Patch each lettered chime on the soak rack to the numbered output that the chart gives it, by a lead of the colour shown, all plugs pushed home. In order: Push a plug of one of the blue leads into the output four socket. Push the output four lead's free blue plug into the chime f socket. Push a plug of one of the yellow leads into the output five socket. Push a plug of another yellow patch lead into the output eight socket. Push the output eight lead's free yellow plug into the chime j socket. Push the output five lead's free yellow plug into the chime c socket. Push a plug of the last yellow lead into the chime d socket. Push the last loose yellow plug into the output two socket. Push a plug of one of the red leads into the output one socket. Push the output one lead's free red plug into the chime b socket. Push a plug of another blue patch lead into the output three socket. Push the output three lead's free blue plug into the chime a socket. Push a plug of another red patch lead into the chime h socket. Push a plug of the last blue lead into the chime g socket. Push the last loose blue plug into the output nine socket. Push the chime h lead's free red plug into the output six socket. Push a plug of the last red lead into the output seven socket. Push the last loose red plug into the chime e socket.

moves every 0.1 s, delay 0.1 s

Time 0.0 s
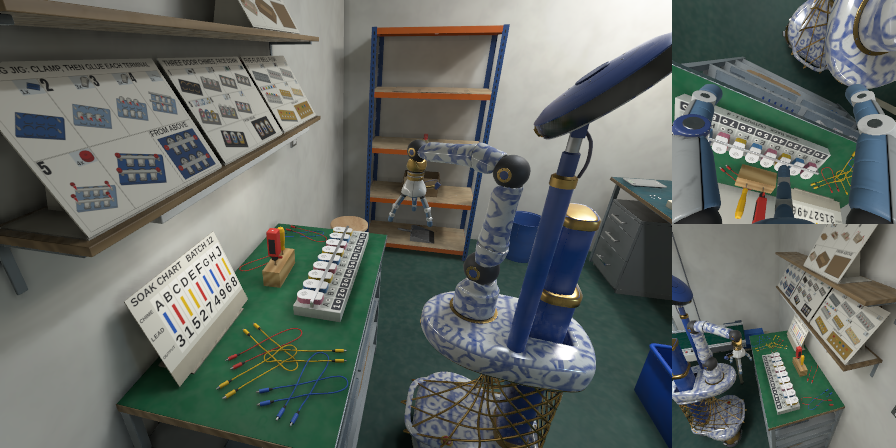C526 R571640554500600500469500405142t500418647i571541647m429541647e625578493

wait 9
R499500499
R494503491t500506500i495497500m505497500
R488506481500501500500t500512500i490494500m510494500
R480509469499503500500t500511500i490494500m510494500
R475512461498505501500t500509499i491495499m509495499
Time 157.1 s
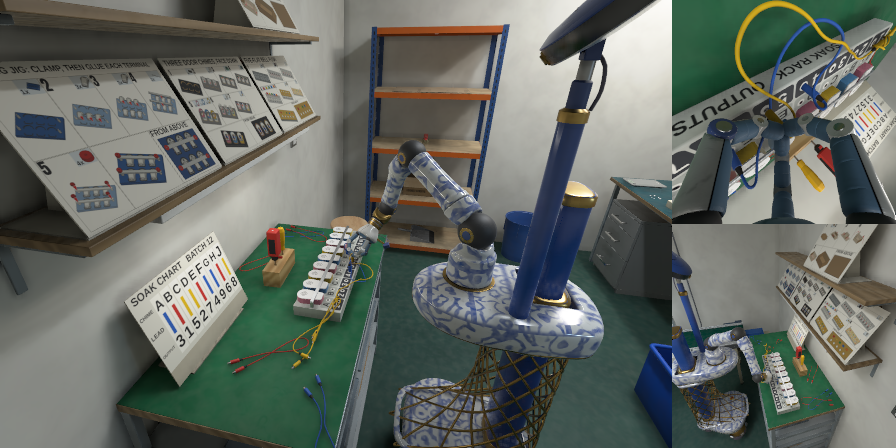C526 R517690567441569459443428460000t500492631i508502635m492502635e565579548

hold
R498500497
R496500495
R495500493
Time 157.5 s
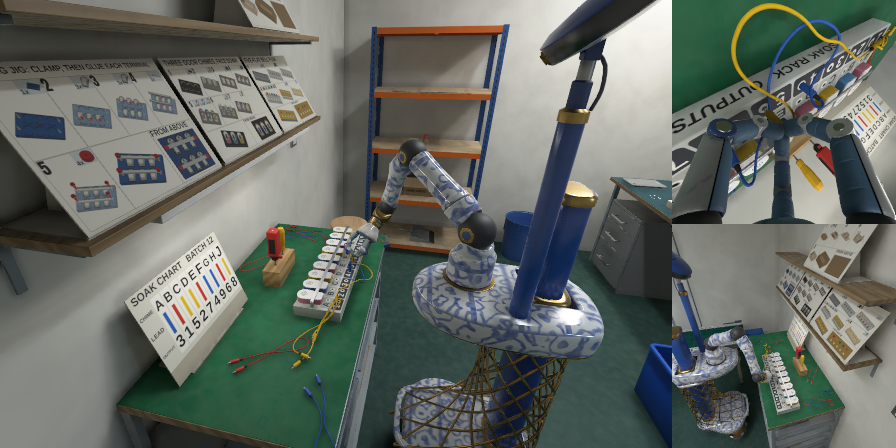C526 R516690566441569459443428460000t500492631i508502635m492502635e565578548

R495500493
R496500495
R499500498
R502500503
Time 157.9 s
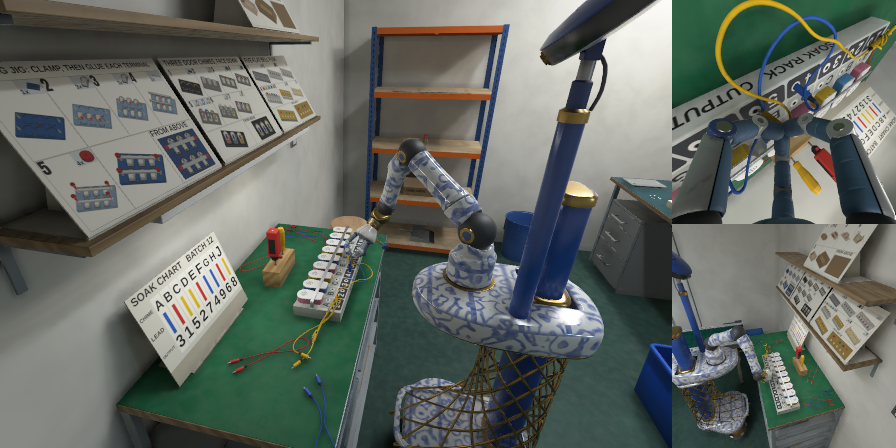C526 R515690564441569459443428460000t500492631i508502635m492502635e564578547

R505499506
R505499507
R505499506
R503500504
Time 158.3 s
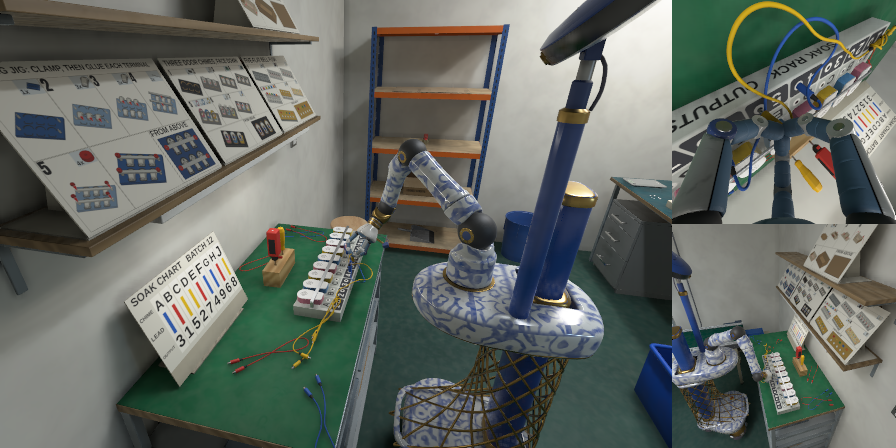C526 R517689566441569459443428460000t500492631i508502635m492502635e565578548

hold
R500501501
R500502500
R500503500
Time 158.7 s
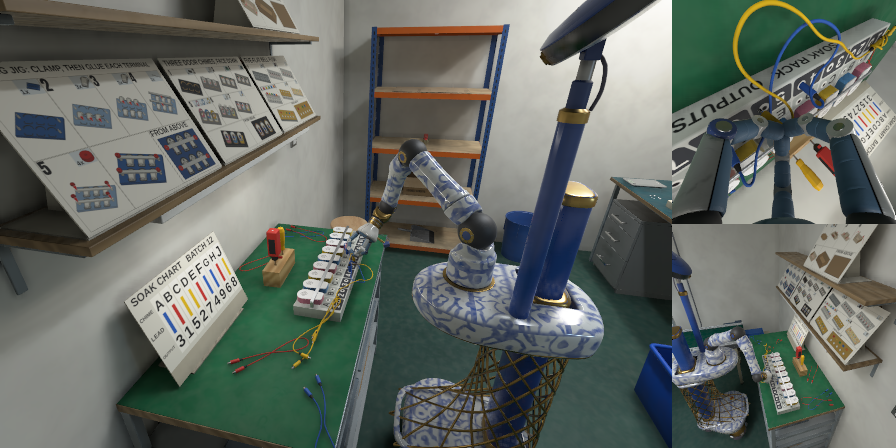C526 R517690567441569459443428460000t500492631i508502635m492502635e565579548

R500504500
R500505500
R501505500
R501505500
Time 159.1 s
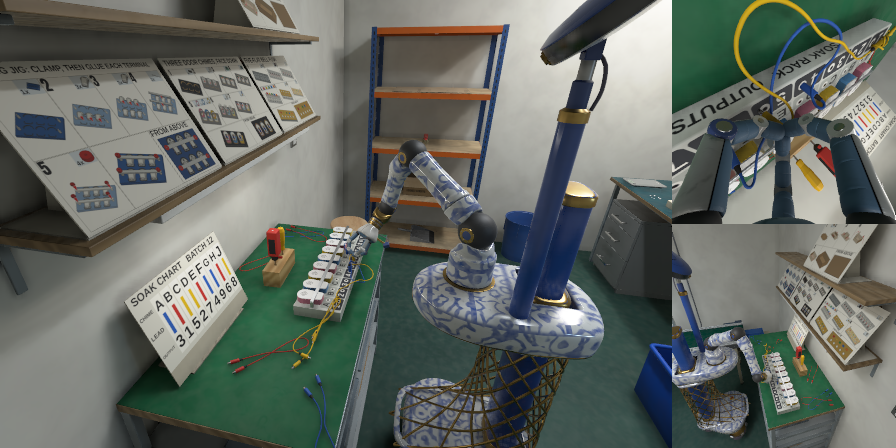C526 R517690567441569459444428460000t500493631i508503635m492503635e565579549

R501505501
hold
hold
hold
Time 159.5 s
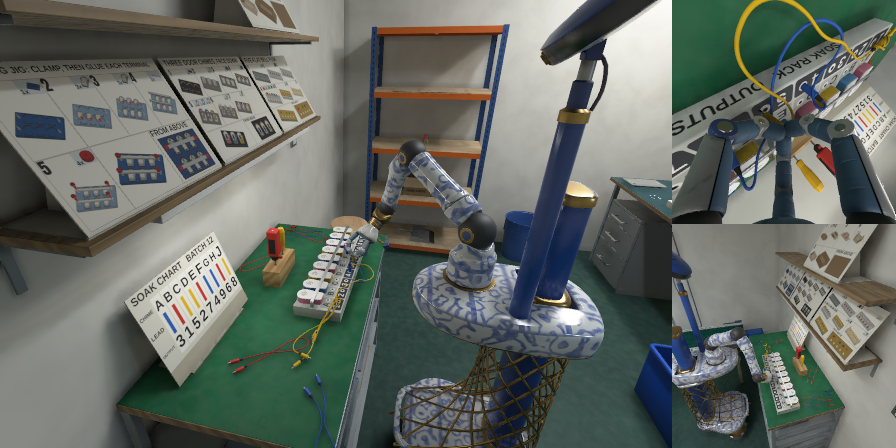C526 R517690567441569459444428460000t500493631i508504635m492504635e565579549

R501502500
R501500500
R501500501
hold
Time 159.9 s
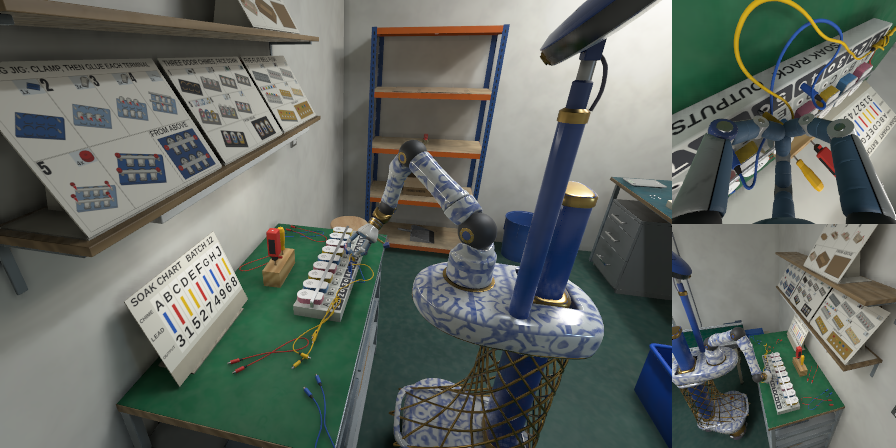C526 R517690567441569459444428460000t500492631i508503635m492503635e565579549

R501501500
hold
hold
hold
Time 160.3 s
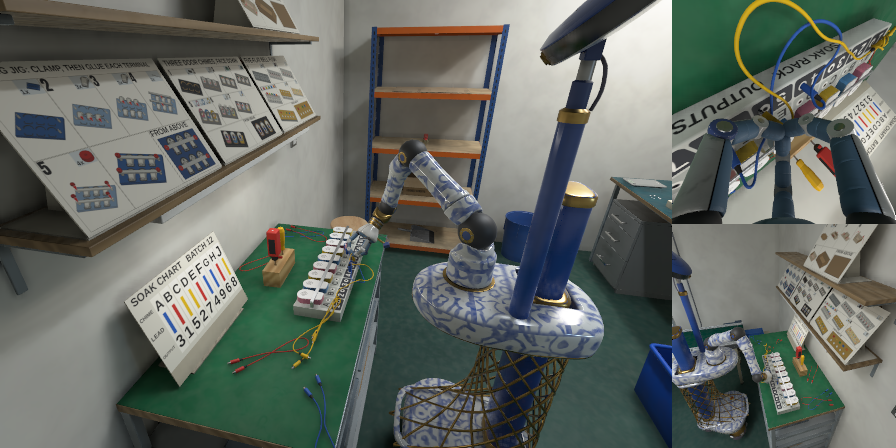C526 R517690567441569459444428460000t500492631i508503635m492503635e565579549

R500498500
R500496500499500500500
R500497500497501502500
R501499501495501505500
R501500501493501506500
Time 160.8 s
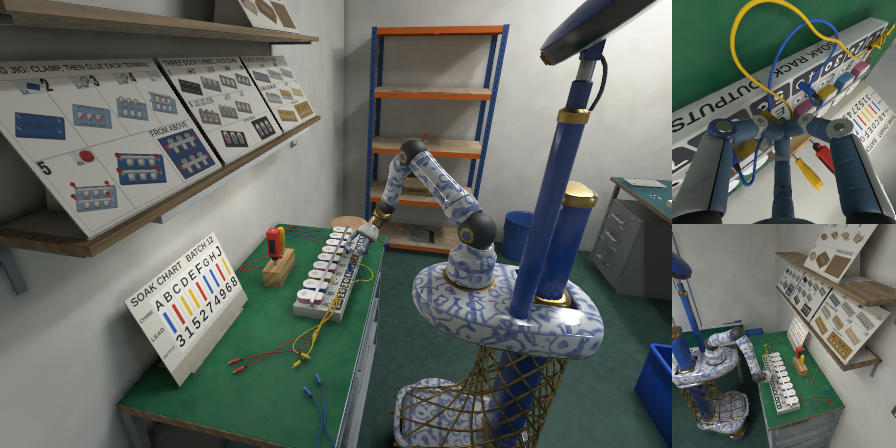C526 R517689567439567457444426462000t500492631i508502635m492502635e566580550

R500500500492502506500
R500500500492502506500
R500500500493502506500
R501500501493502506500
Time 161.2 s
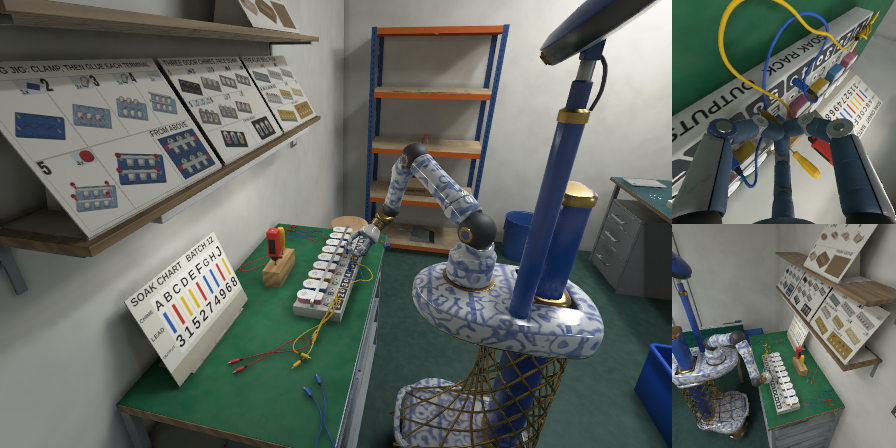C526 R517689567433557452450418472000t500492631i508502635m492502635e569585555

R500500500493502506500
R500501500495501504500
R500502500
R500503500
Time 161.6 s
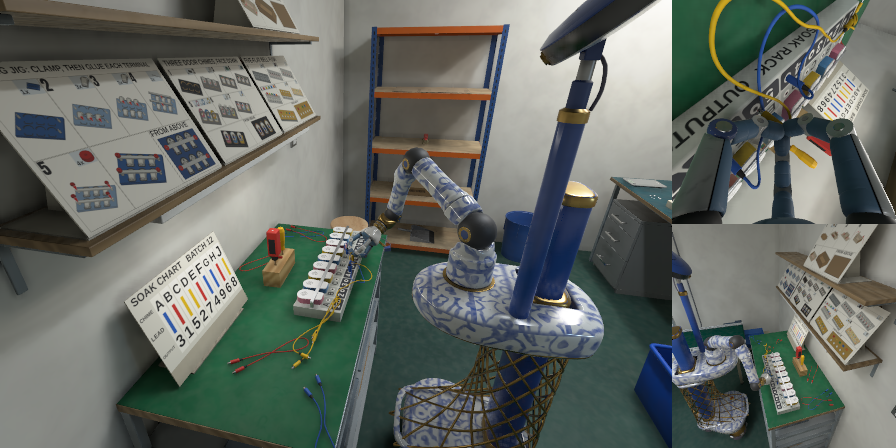C526 R517689567429549449455413479000t500492631i508502635m492502635e571588558

R500503500e497503500
R500503500e497502500
R500503500e498502500
R501503500
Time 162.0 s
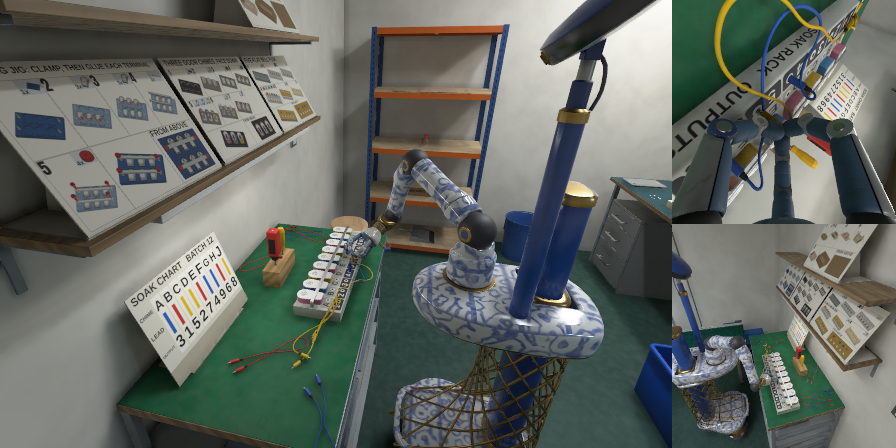C526 R517690567429548449455413479000t500492631i508502635m492502635e570589558

hold
R500502500
hold
hold
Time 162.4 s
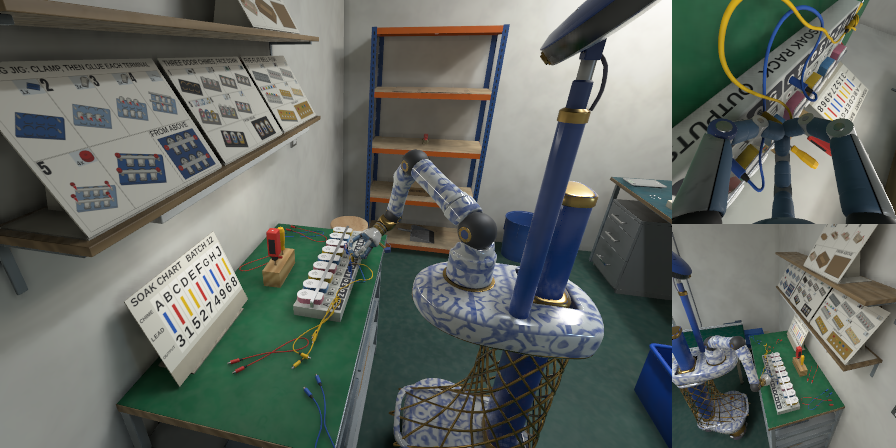C526 R517690567429548449456413479000t500492631i508502635m492502635e570590558

hold
hold
R500501500502500498500
R500501501504500495500
R500501501505500493500
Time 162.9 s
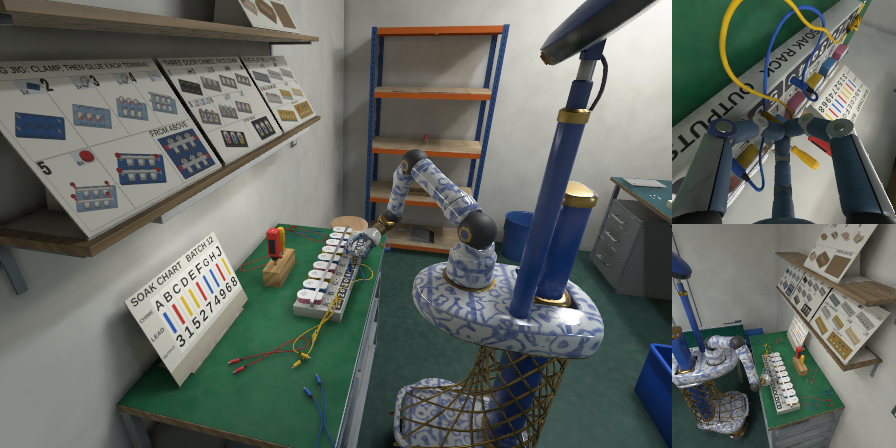C526 R517690567430552450453415477000t500492631i508502635m492502635e569588557

R500502500506500491500
R501502500507500490500
R501502500507500490500t500504497
R500502500506500491500
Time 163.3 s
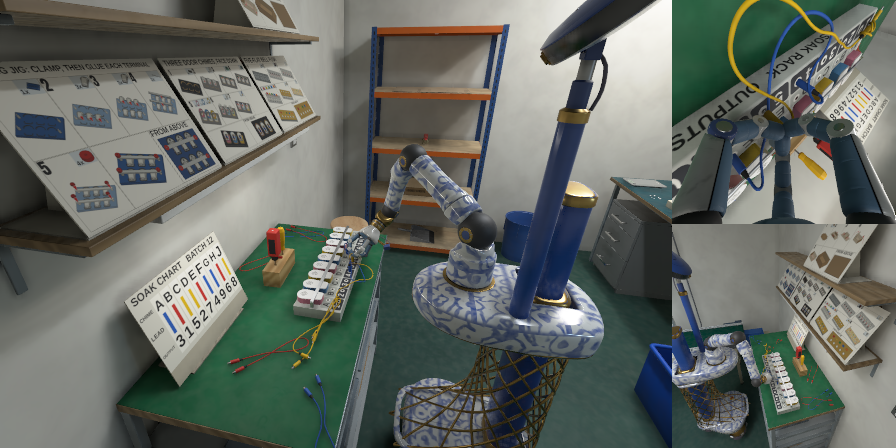C526 R517690567437564456443423470000t500492631i508503635m492503635e566582552

R500502500505500493500
hold
hold
hold
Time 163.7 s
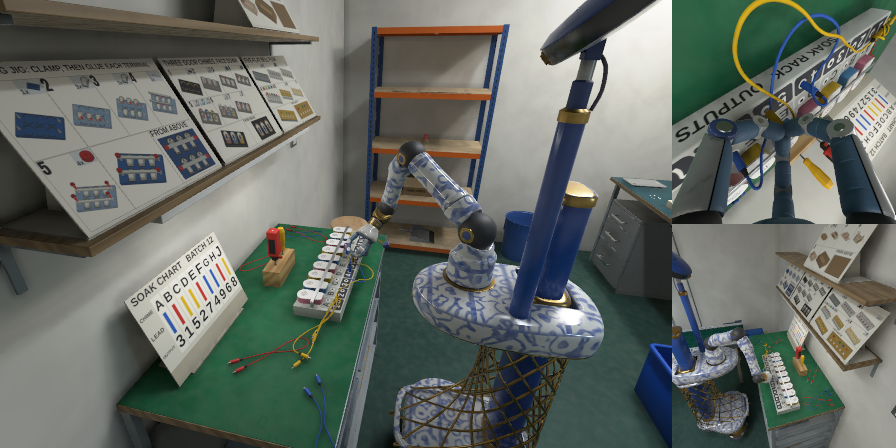C526 R517691567441569458439428467000t500492631i508503635m492503635e564580549

R501503502
R501503503
R500504503
R500505501
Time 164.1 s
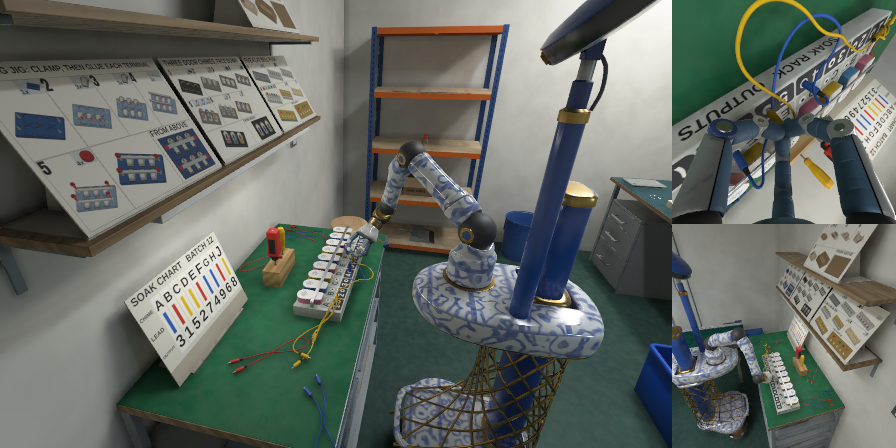C526 R517691568441569458439428467000t500492631i508503635m492503635e564580549

R500505500
R500505500
R500505500
hold
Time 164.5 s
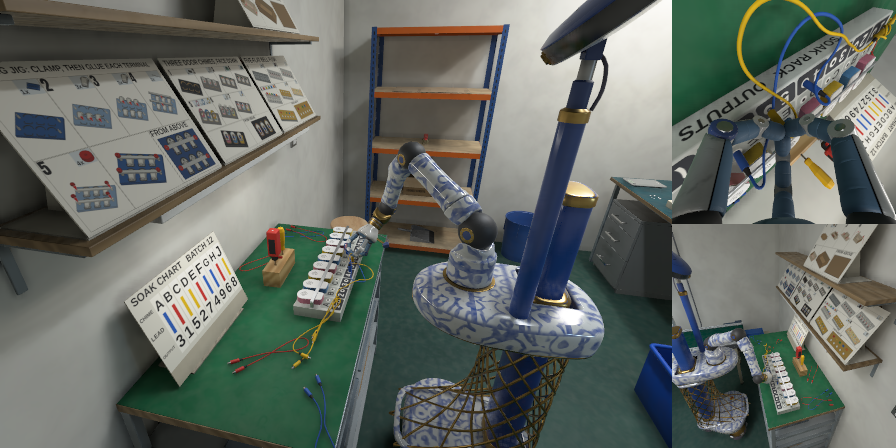C526 R517691568441569458439428467001t500493631i508504635m492503635e564581550

R501503501
R501501501
hold
R501500500
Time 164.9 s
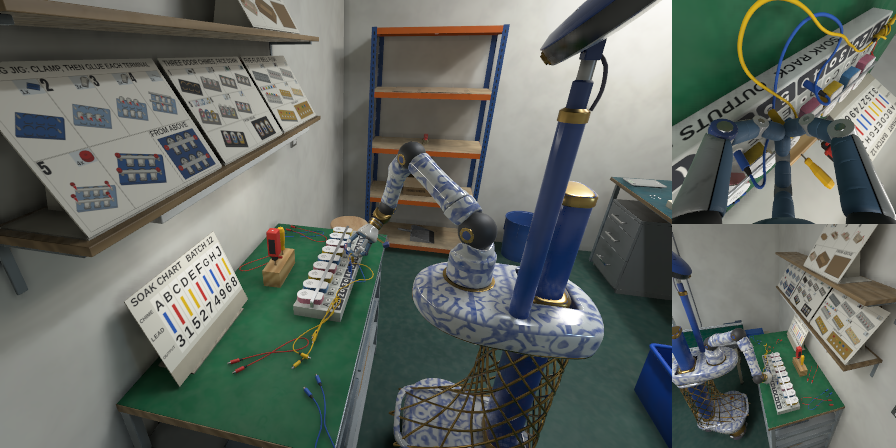C526 R517691568441569458439428467000t500493631i508503635m492503635e564581549

hold
hold
hold
R500502499
R500503497
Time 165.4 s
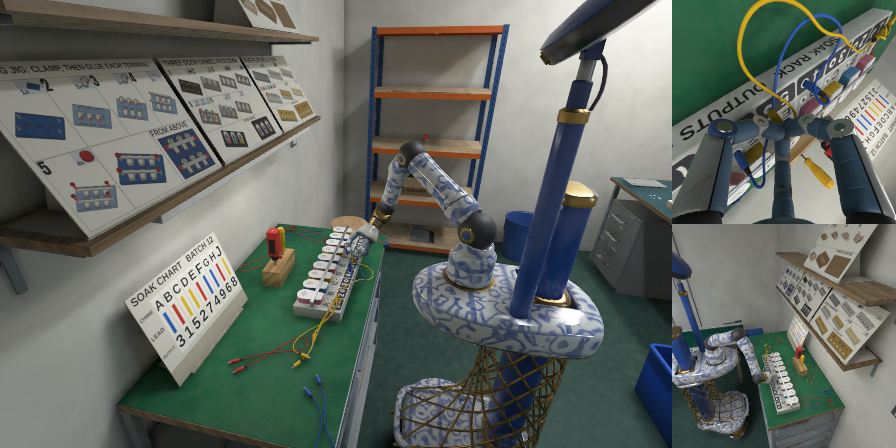C526 R517691568441569458439428467000t500492631i508503635m492503635e565580549

R500505497
R500507498
R501508499
R501508499
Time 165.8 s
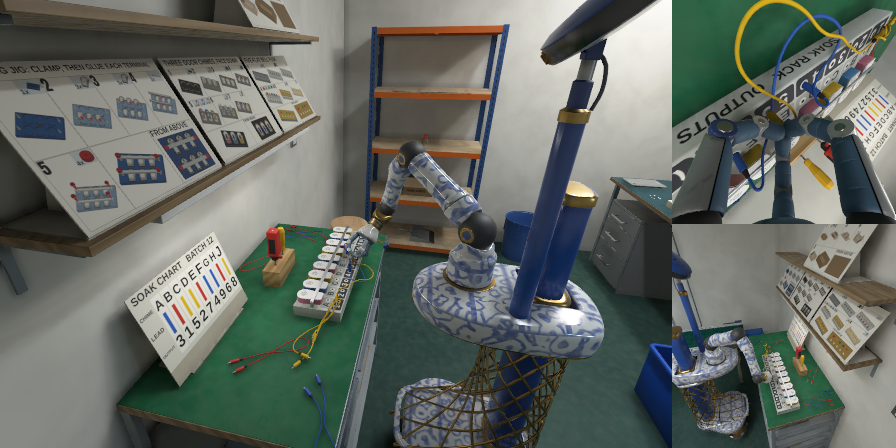C526 R517692567441569458439428467000t500493631i508504635m492504635e564581550

R500508499
R500507499
R500504499
R500502499
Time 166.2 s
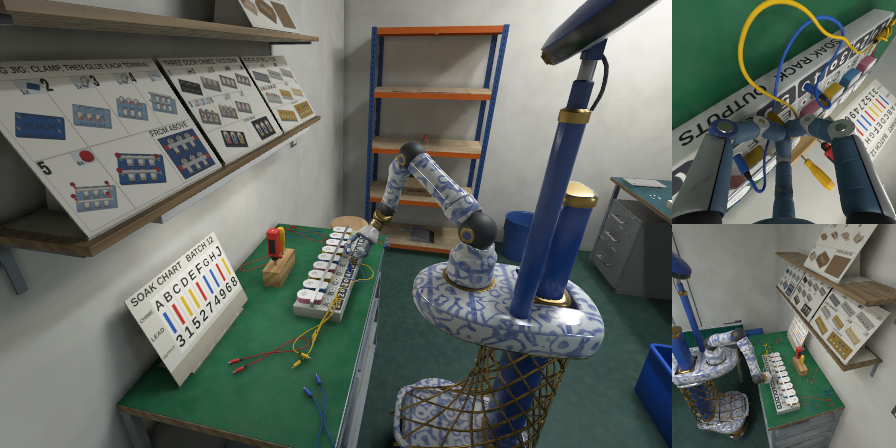C526 R517692568441569458439428467001t500493630i508504635m492504635e565581550

R500501499
R501501500
hold
R500501500
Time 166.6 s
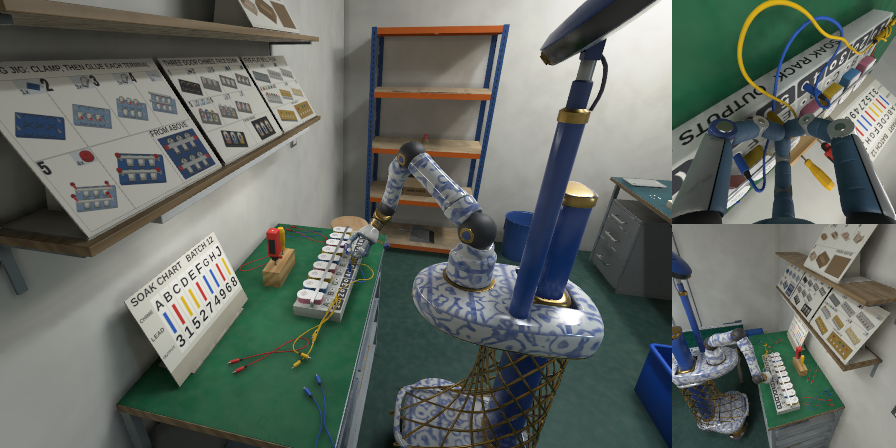C526 R518692568441569458439428467000t500493631i508503635m492503635e565580550

hold
hold
R500499499
R500496498
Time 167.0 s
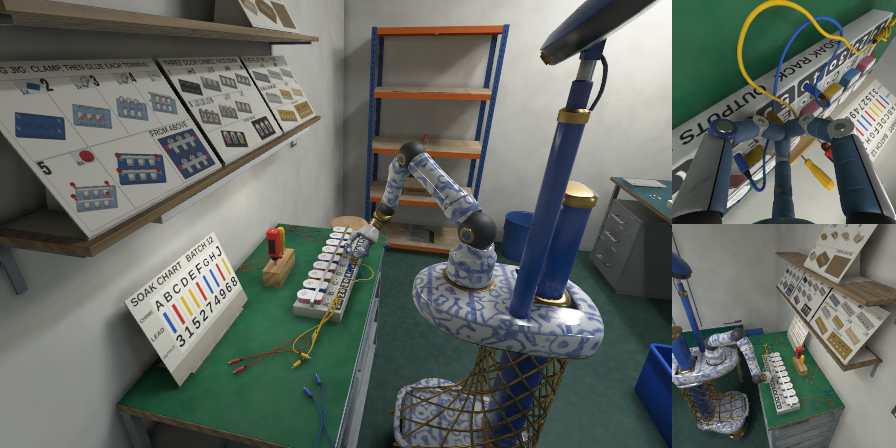C526 R517691568441569458439428467000t500492631i508503635m492503635e565580549

R499494498
R500494499
R503496500
R505499499
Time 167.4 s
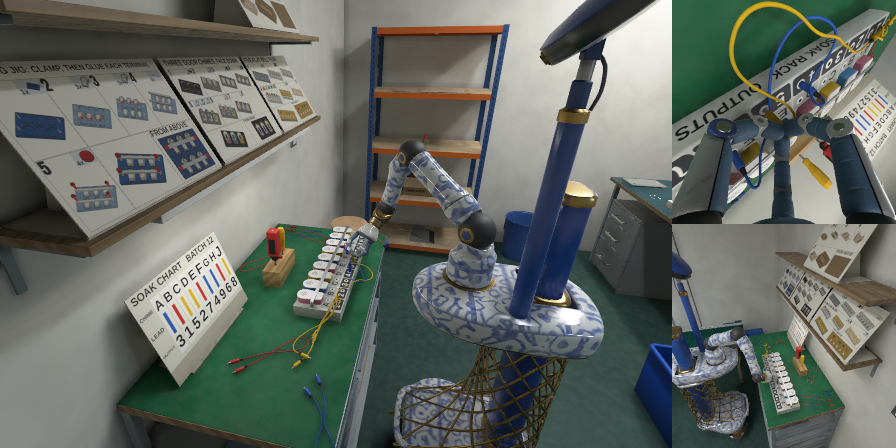C526 R517689567441569458439428467000t500492631i508502635m492502635e565578548

R504500494
R502500489
R499500484e496495493
R496500483
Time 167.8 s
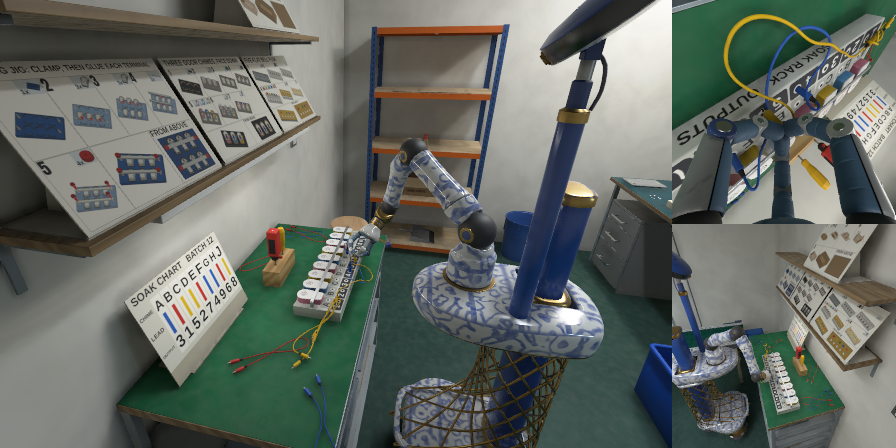C526 R519689564441569459439428467000t500492631i508502635m492502635e565577547

R495500482
R496500484
R497500489
R498500496
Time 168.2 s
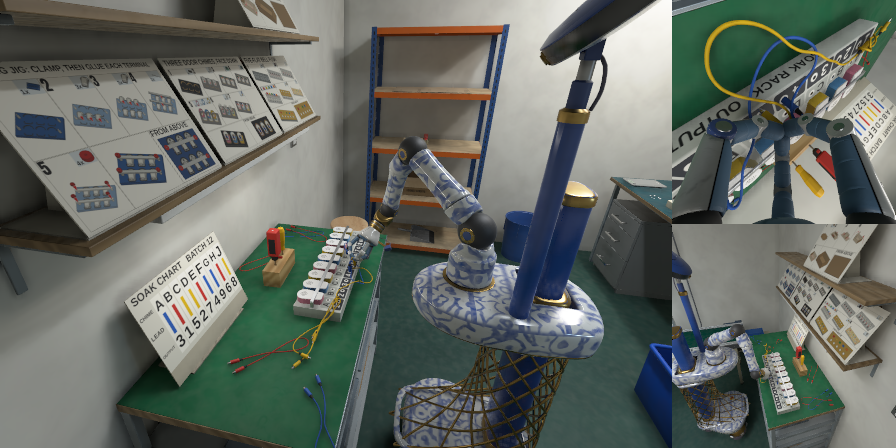C526 R517689557441569459439428467000t500492631i508502635m492502635e564575544

R500500505
R501499513
R501499519
R501499520
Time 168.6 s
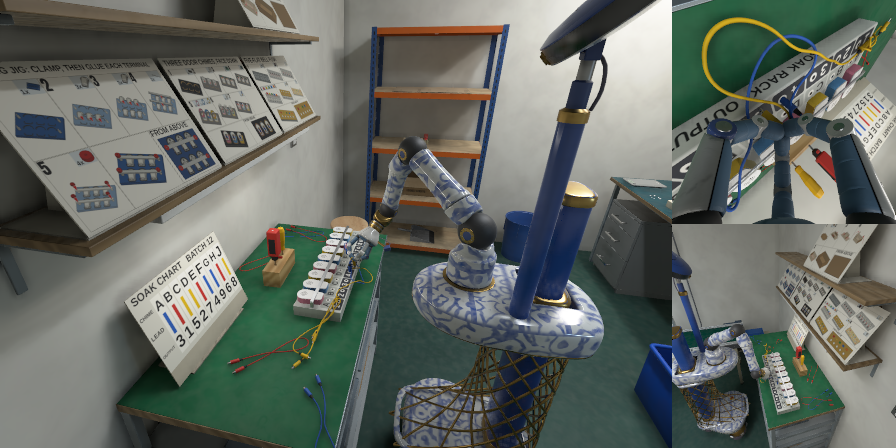C526 R517689560441569458439428467000t500492631i508502635m492502635e564576546

R501500518
R501500514
R501500508
hold
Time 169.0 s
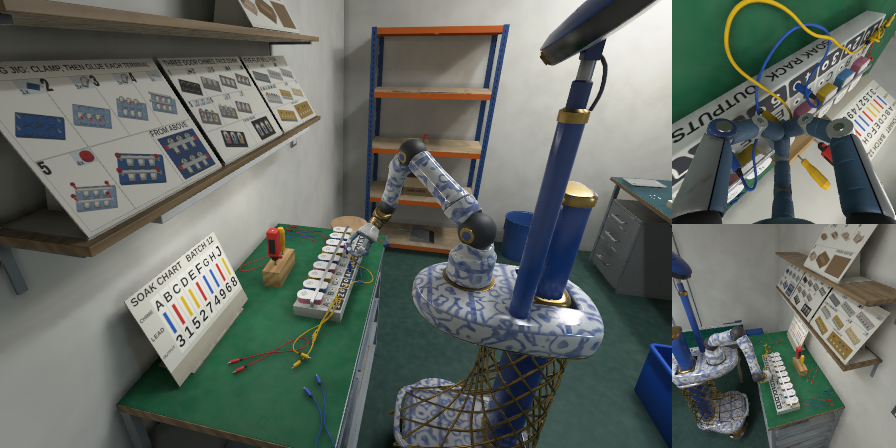C526 R517689567441569458439428467000t500492631i508502635m492502635e565578548

hold
R501498501498502501500
R501497503495502503500
R502497504494502504500
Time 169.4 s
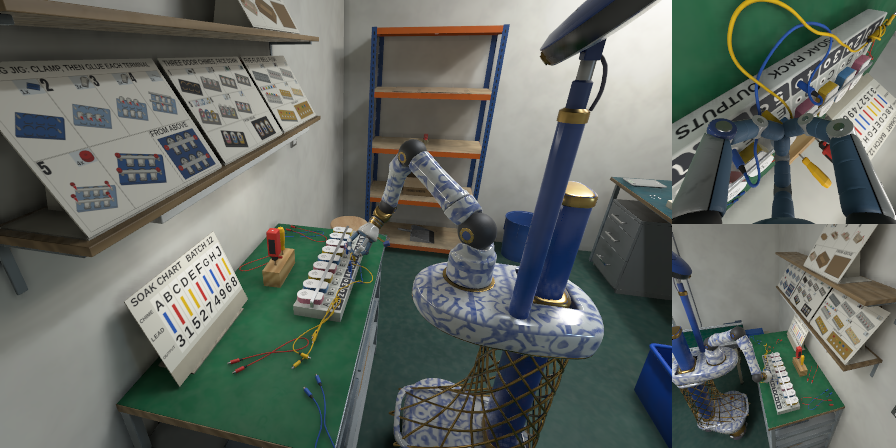C526 R517689567440568458439427469000t500492631i508502635m492502635e566579549

R502499504495502503500
R500500502497502502500
R498502501
R497504500
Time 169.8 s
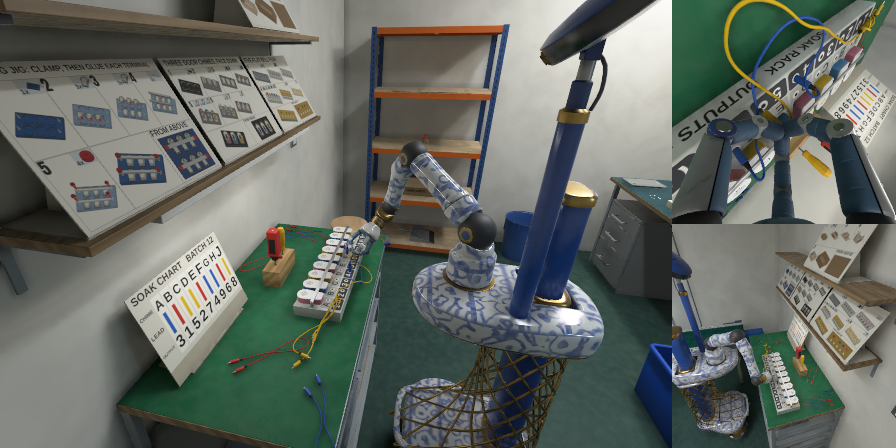C526 R518688568436563455441423475000t500492631i508502635m492502635e567581552

R498504500
R498503500
R498502500
R499502500501500499500
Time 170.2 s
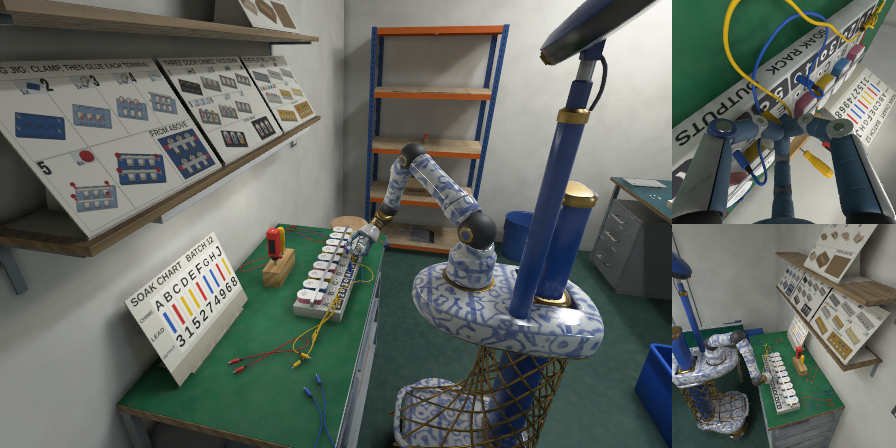C526 R517690568436563455441423475000t500492631i508502635m492502635e566583552

R501503500502500497500
R502503500502500496500
R502503500502500496500
R502504500503500496500
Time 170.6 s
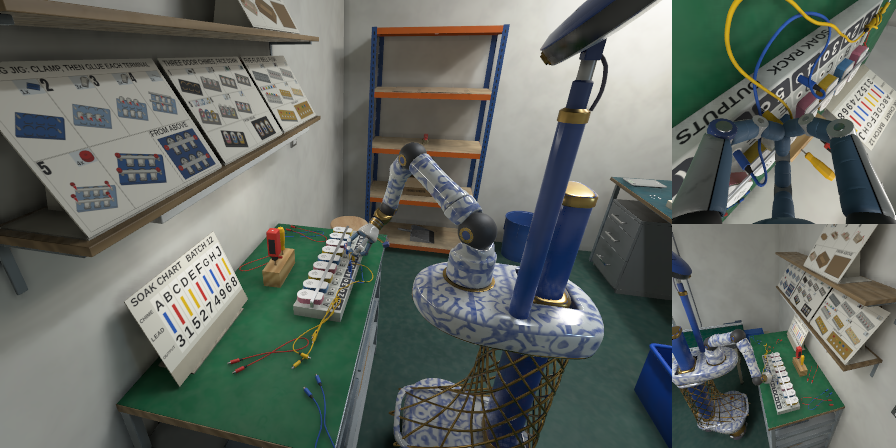C526 R517690569438566457439426474000t500492631i508503635m492503635e565581550

R502504500503500496500
hold
hold
hold
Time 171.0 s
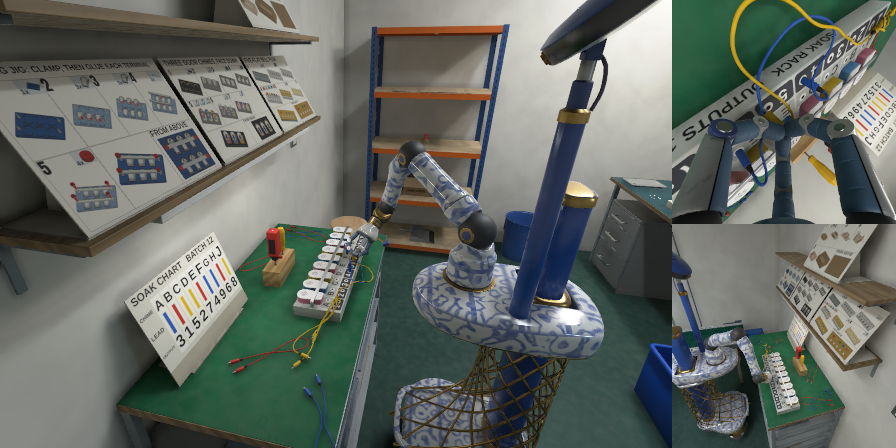C526 R517690569441569459436429472000t500493631i508503635m492503635e565580549

hold
R501502500
R501500500
hold
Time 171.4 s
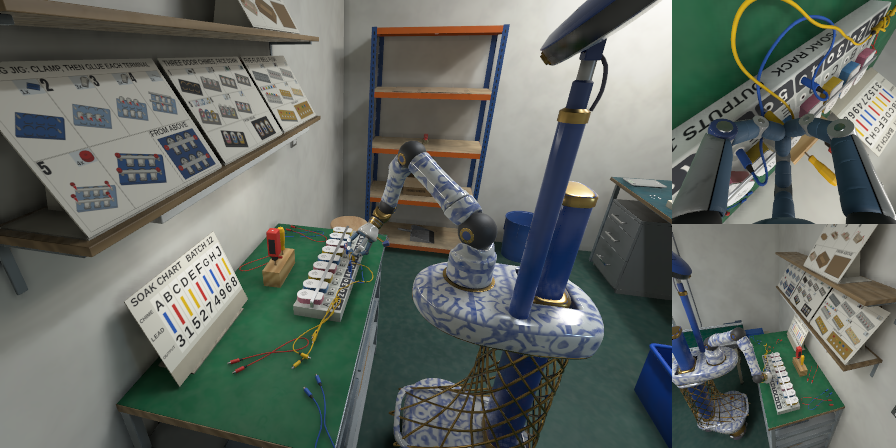C526 R517690569441569459436429472000t500493631i508503635m492503635e565580549

hold
hold
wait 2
R500498500
R500496499500499500500
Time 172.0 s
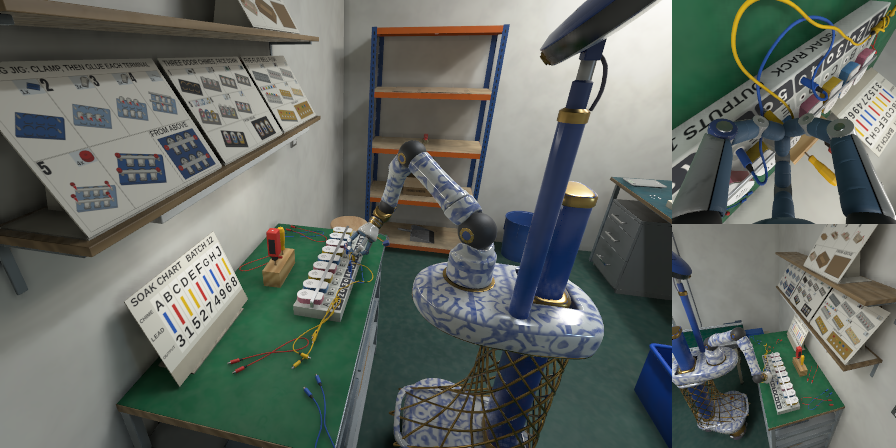C526 R517690569441570459436429472000t500492631i508502635m492502635e565579549

R500496498500498503500
R499498497501497505500
R499500497501496507500
R499501497501496506500
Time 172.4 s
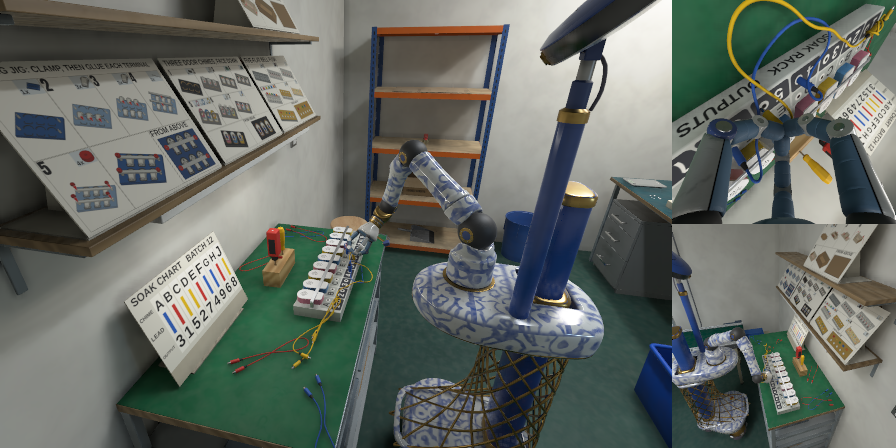C526 R517689568439566457441425468000t500492631i508502635m492502635e566580550

R500501498500497504500
R500501499
R500502500e497503500
R500503500
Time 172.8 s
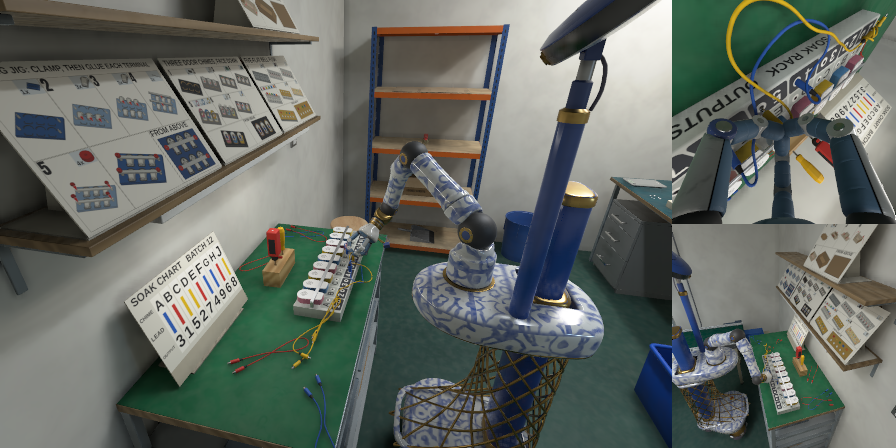C526 R517689567438564455445423467000t500492631i508502635m492502635e566581551

R500503500
R500503500
R500504500
hold
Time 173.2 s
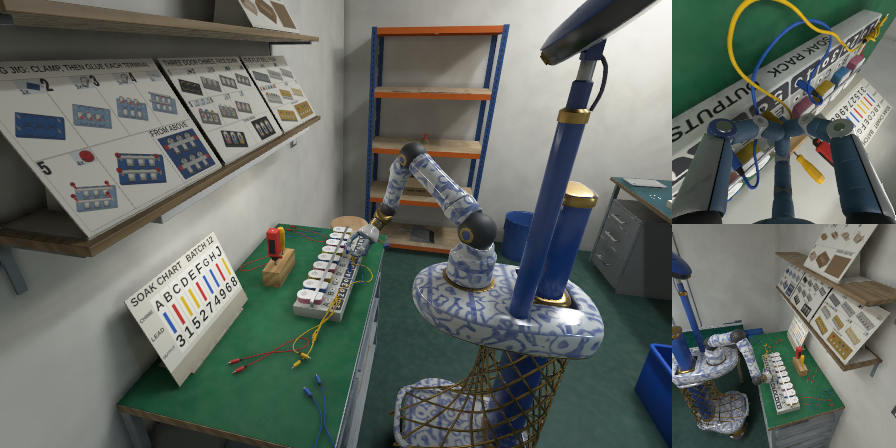C526 R517690567437564455445423467000t500492631i508503635m492503635e566582551

hold
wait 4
R501502500
R501500500
hold
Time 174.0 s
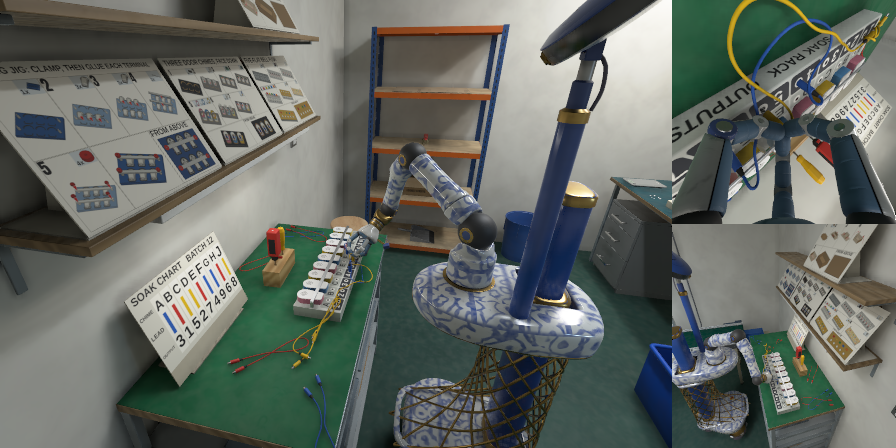C526 R517690567437564455445423467000t500492631i508503635m492503635e566582551

hold
hold
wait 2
R500498500
R500496500
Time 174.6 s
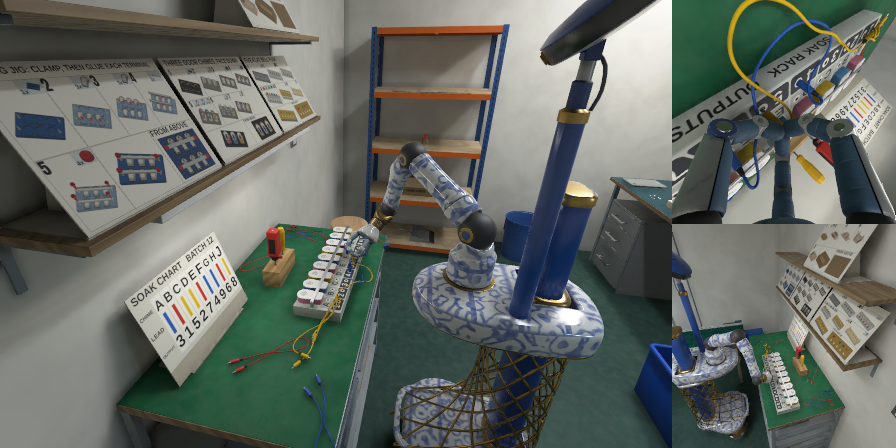C526 R517690567438564455445423467000t500492631i508502635m492502635e566581551

R500496500499500502500
R500498500497500505500
R500500501496501506500
R500501501496501505500
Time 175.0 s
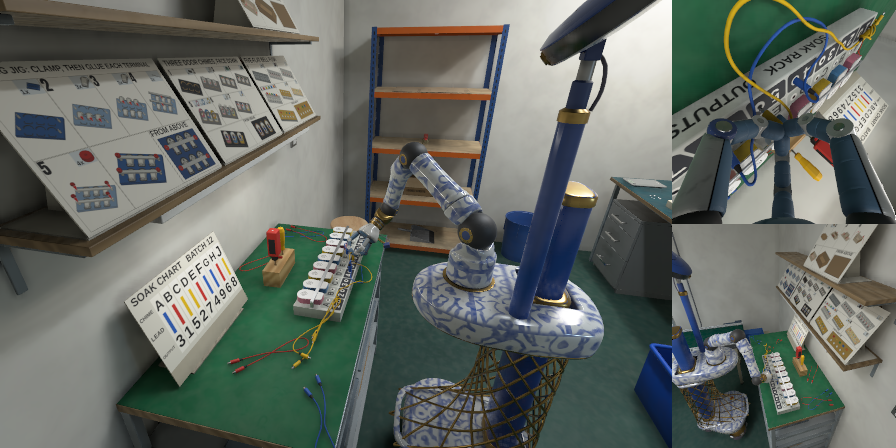C526 R517688567435560454448420469000t500492631i508502635m492502635e568583553

R500501500497500503500
R500502499
R500503499
R500503500
